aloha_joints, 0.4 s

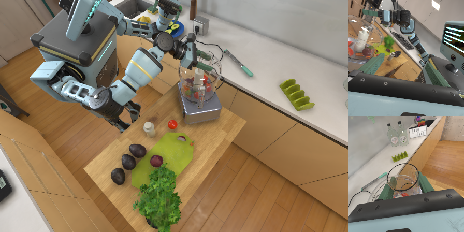R joints 121 22 -78 83 -129 67 54, 694 -61 1272, 86 19 -47, 21 -98 -1, 56. L joints 69 35 3 107 -59 88 0, 423 216 1297, 1 -99 -10, -91 -5 40, 110. Torso joints 464. Base. Camera 713 -628 1773, -17 48 -86, 97 25 -5
[1.203, 0.610, 0.057, 1.875, -1.025, 1.529, -0.001, 1.00, 2.115, 0.387, -1.368, 1.449, -2.252, 1.165, 0.949, 0.51, 0.464, 0.000, 0.000, 0.000]

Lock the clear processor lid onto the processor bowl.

[1.204, 0.612, 0.059, 1.886, -1.024, 1.525, 0.007, 1.00, 2.127, 0.384, -1.377, 1.486, -2.273, 1.248, 1.030, 0.43, 0.463, 0.000, 0.000, 0.000]
